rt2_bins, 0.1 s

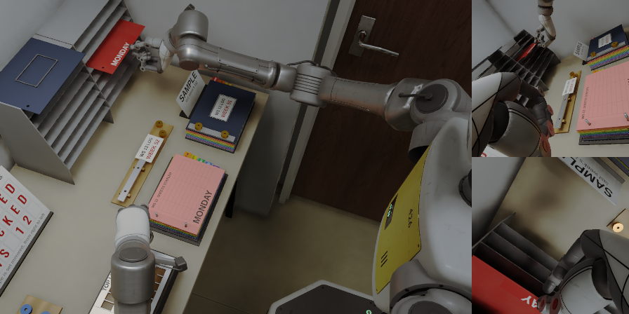R 857 -395 196, 98 0 -21, -21 0 -98, 0, tips 17 39 134, 17 62 135, 7 47 80, -11 44 71. L 618 89 161, 13 -23 -96, -49 83 -27, 0, tips 25 -68 94, 24 -58 110, 6 -43 69, -11 -41 63. Base. Camera 346 483 1128, 12 -56 -82, -95 -31 8

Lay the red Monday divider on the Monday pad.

0 132 128 128 128 128 128 255 128 128 128 128 128 128 128 128 128 128 128 128 128 128 128 128 128 128 255 128 130 128 128 128 128 128 128 128 128 128 128 128 128 128
